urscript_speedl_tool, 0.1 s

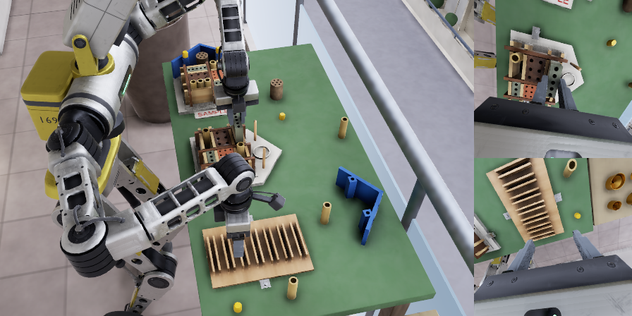R -16 941 625, 0 100 0, 11 0 -99, 76. L -16 974 1028, 0 99 12, 98 -2 19, 21. Base. Camera 1112, -1 74 67, 100 2 0

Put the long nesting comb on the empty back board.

speedl(in_tool([0.000, 0.000, 0.000, 0.00, 0.00, 0.00]), a=5) # right
rq_move(79) # right
speedl(in_tool([-0.009, -0.002, 0.035, 0.00, 0.00, 0.00]), a=5) # left
rq_move(255) # left
set_base([0.000, 0.000, 0.00])
